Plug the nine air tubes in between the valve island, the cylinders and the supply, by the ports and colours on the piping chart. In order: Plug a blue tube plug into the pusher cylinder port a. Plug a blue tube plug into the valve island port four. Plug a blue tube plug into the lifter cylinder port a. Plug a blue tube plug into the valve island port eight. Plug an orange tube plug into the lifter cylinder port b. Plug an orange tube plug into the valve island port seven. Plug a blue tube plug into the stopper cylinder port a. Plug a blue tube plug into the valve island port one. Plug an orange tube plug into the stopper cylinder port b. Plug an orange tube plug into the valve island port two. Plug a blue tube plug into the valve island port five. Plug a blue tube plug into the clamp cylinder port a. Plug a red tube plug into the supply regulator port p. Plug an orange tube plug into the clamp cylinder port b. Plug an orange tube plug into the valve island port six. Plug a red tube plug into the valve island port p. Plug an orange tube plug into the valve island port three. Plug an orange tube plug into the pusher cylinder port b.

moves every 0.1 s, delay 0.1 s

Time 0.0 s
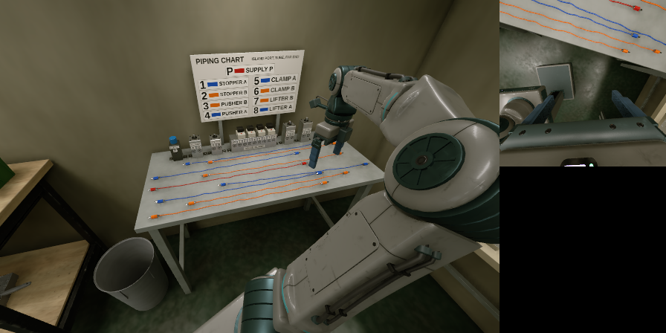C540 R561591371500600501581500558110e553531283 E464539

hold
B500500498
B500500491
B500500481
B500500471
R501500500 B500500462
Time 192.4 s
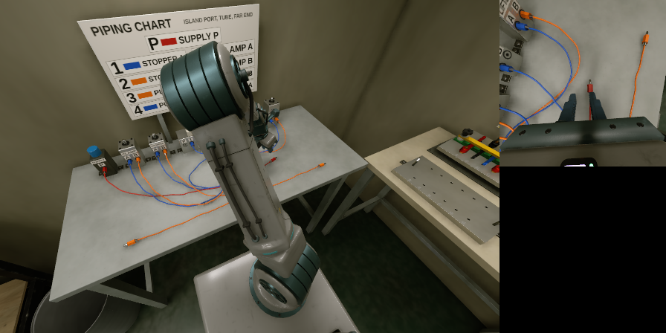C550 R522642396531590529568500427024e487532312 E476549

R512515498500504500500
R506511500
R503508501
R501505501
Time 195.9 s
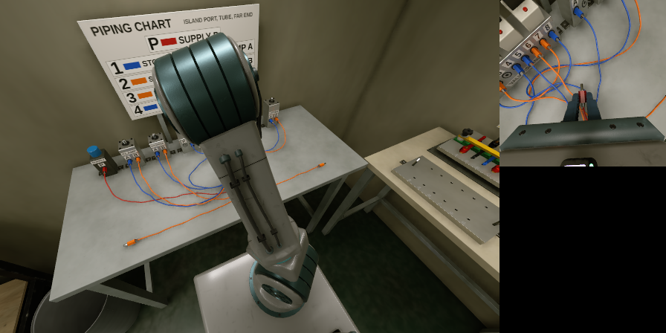C550 R486638390510591541597500477013e490527301 E476549

R453499496500480500500
R453499495500480501500
R454500495500480501500
R453500496500480501500
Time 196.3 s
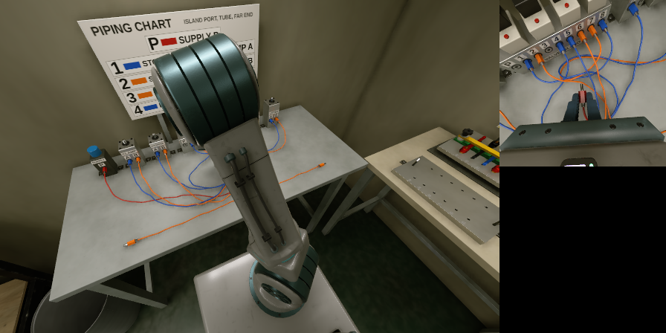C550 R466638388498591542600500505013e490527301 E476549

R453501497499480500500
R452503501499481500500
R453507506500482500500
R458513516500487501500
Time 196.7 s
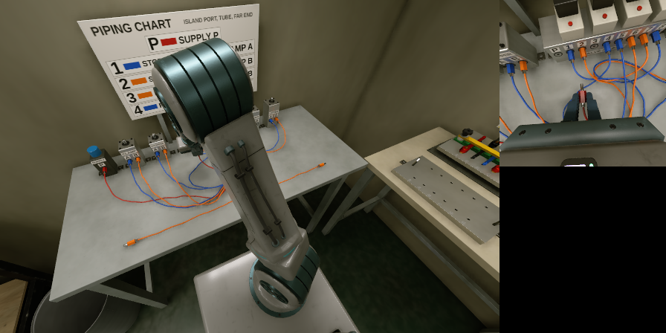C550 R446639388487591539594500533013e488529305 E476549

R467517523500492501500
R479515523
R488510518
R494505511
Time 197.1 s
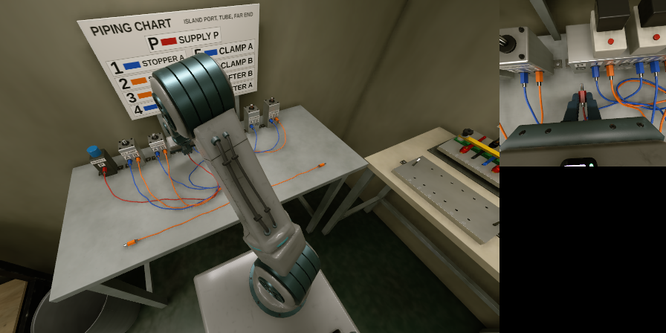C550 R434645396482591537591500542013e482536315 E476549

R497503508
R499501505
R499500503
R500500501
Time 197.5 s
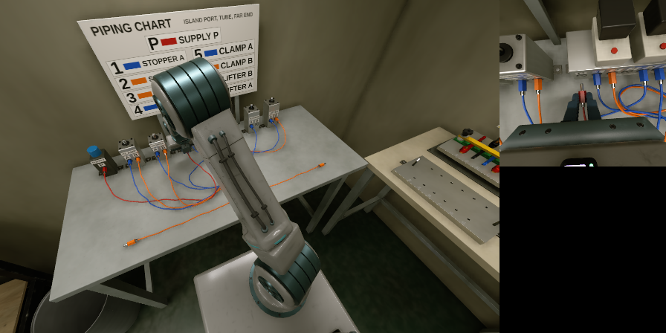C550 R433646399482591537591500542013e480538318 E476549

hold
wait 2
R498500504
R497500508
R497501509
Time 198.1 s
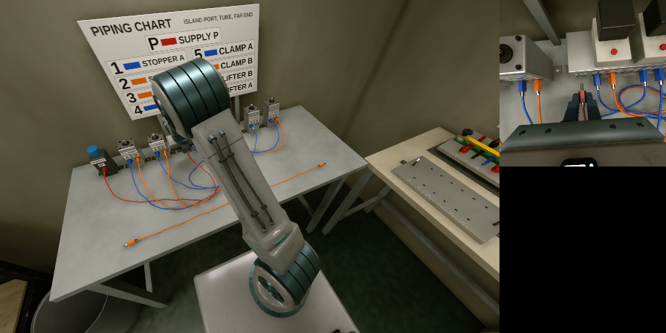C550 R432646400482591538591500542013e480539318 E476549

R498502506
R498502504
R498501504
R498500505
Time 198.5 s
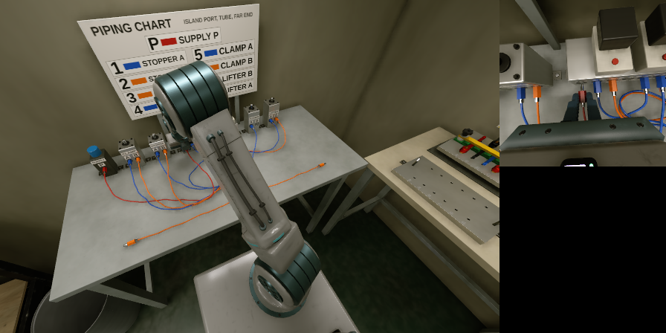C550 R431647403482591537591500542013e479540320 E476549

R498500505
R498499504
R499500503501500500500
hold
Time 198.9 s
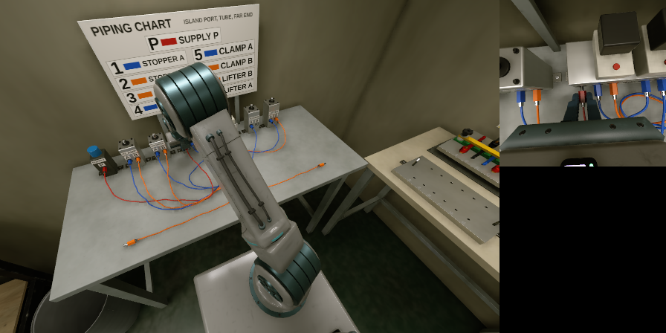C550 R431647404483591537591500542013e478541322 E476549

hold
R498500505
R496500509
R495500510
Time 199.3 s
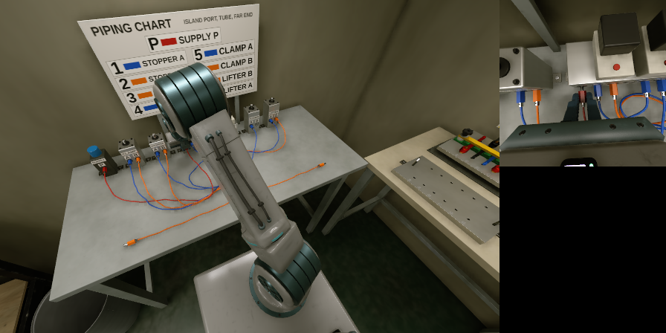C550 R431647405483591537591500542013e478542322 E476549

R495500510
R495500511
R496500509
hold
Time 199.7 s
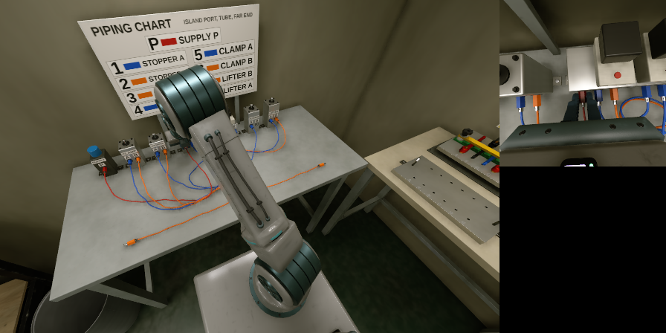C550 R430647407483592536591500542013e477543324 E476549

hold
R498500504
R500500501
R501500500
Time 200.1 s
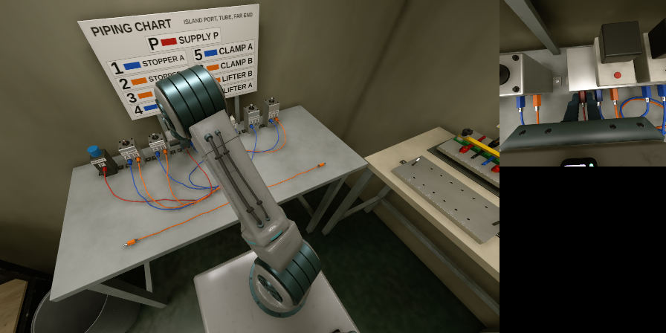C550 R430647406483591537591500542013e477543323 E476549

R501500499
hold
R500500499
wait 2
R500500500500500500510
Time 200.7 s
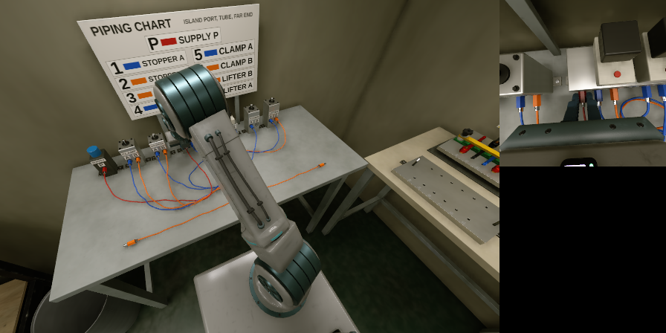C550 R430647406482591538591500542013e478542322 E476549

R500498499500500500507
R502491496
R504483490500500500505
R505478477500499500500
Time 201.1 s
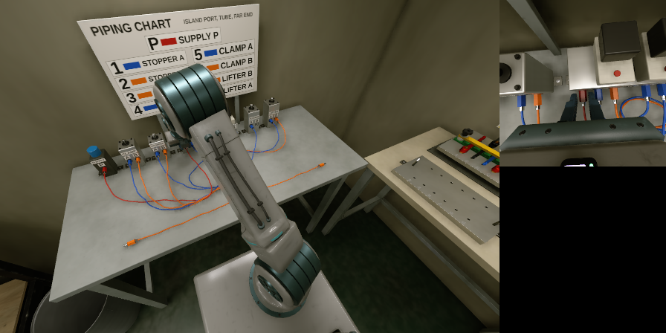C550 R430646405482591538591500542020e478542321 E476549

R504479465499496500500
R501484458500491500500
R498491458500485500500
R494496460500482500500
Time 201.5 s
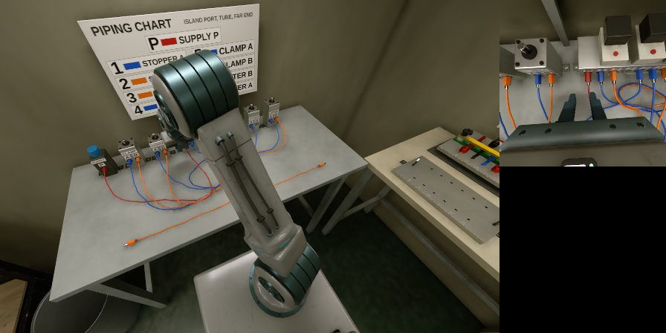C550 R431637393480591537588500548025e484533312 E476549

R493498463499481500500
R491499464499481500500
R490500465500481500500
R490501465500481500500
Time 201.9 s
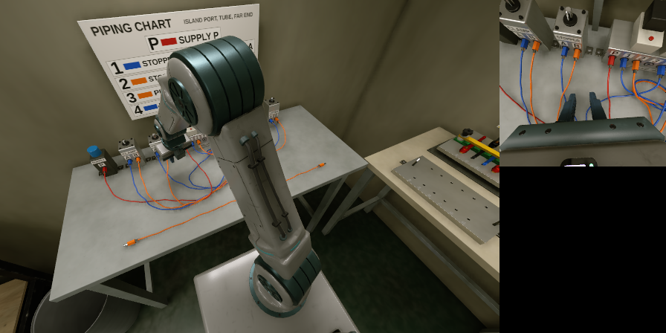C550 R428636377471591530572500569025e492528308 E476549

R490501465500481500500
R490501465499482500500
R489501464499482500500
R489501465500481500500
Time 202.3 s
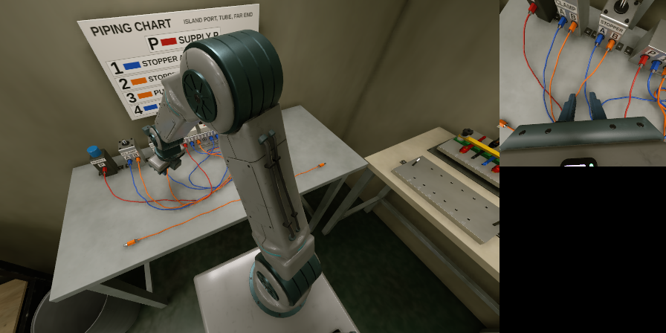C550 R424637362464591522551500586025e497526306 E476549

R490501465500481500500
R490501465499481500500
R490502464499481500500
R490501465500481500500
